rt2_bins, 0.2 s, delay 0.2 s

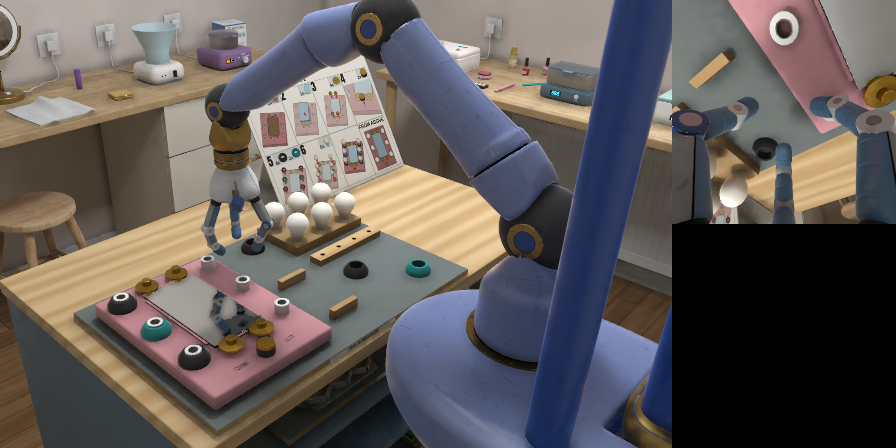R 569 83 92, -2 0 -100, 90 43 -2, 56, tips 0 -35 146, 31 18 146, -31 18 146. Base. Camera -315 753 696, 61 -64 -46, -72 -69 1

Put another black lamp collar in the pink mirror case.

0 147 105 119 128 129 127 156 128 128 128 128 128 128 128 128 128 128 128 128
